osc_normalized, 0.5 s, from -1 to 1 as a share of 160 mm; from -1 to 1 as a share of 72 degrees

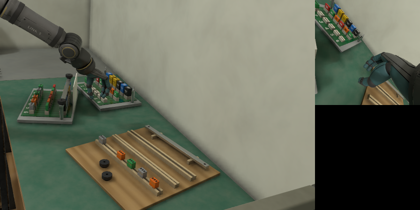R 560 -109 123, 0 0 -100, 98 18 0, 29, tips 12 19 105, 20 60 105, 5 60 105. Base. Camera 196 -1181 590, 45 80 -39, 89 -45 11

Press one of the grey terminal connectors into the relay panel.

[-0.131, -0.669, -0.166, 0.005, 0.003, 0.025, 0.28, 0.000, 0.000, 0.000, 0.000, 0.000, 0.000, 0.000, 0.000, 0.000, 0.000, 0.000, 0.000]
